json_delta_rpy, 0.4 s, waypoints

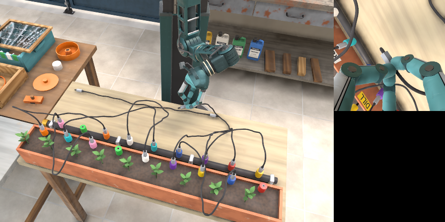R 389 -4 141, 29 -35 -89, -14 91 -40, 0, tips 0 2 143, 10 6 151, -10 6 151. Base. Camera 1106 -78 982, -63 0 -78, 0 100 0

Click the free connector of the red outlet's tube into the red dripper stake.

{"arm": {"position": {"x": 78.7, "y": 95.5, "z": 29.3}, "rotation": {"roll": 16.3, "pitch": -9.4, "yaw": 2.2}, "grip": 0.35, "thumb": {"thumb_x": 0.0, "thumb_y": 23.0, "thumb_z": -20.0}, "index": {"index_x": -44.0, "index_y": -25.0, "index_z": -54.0}, "middle": {"middle_x": 43.0, "middle_y": -25.0, "middle_z": -53.0}}}
